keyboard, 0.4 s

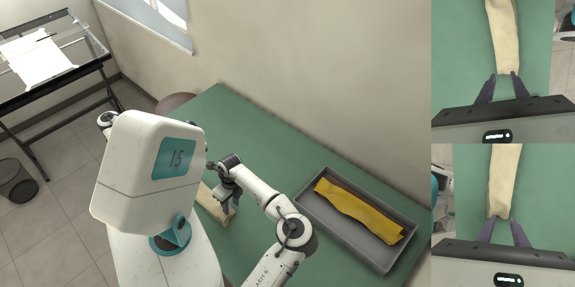R -14 961 500, -3 100 -3, 72 4 69, 43. L -161 961 657, -3 100 -3, -72 -4 -69, 43. Base. Camera 1025, -6 76 65, 100 7 0

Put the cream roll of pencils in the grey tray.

R> a1 f25 w1 L> a3 f25 w3
